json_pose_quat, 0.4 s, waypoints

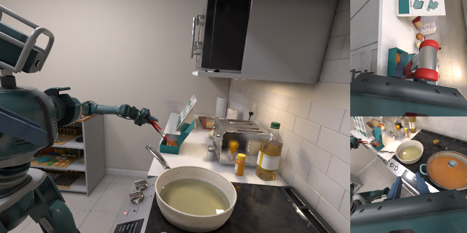R 404 -317 370, 49 62 -62, 79 -61 1, 36. L 417 550 151, 72 57 -41, 59 -19 78, 22. Base. Camera 639 -554 470, -8 97 -24, 99 10 6
{"right": {"position": [0.404, -0.317, 0.370], "rotation": [0.190, -0.808, -0.396, -0.394], "gripper": 0.036}, "left": {"position": [0.417, 0.550, 0.151], "rotation": [0.096, 0.555, 0.628, 0.537], "gripper": 0.022}, "base": [0.000, 0.000, 0.000]}

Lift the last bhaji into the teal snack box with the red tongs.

{"left": {"position": [0.418, 0.546, 0.148], "rotation": [0.106, 0.554, 0.627, 0.537], "gripper": 0.016}}
